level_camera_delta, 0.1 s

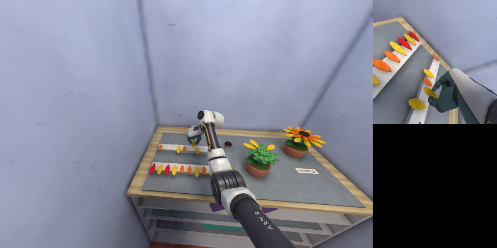R 49 519 581, 4 98 20, -98 1 18, 5, tips 15 32 124, 15 61 126, 7 44 67, -10 41 60, -22 40 54. Base. Head -10 31. Camera 626, 0 55 84, 100 -1 0

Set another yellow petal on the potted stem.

R542467487498522501495t500506499i501494498m500500500r500500500l500499501 B500500500 E500500
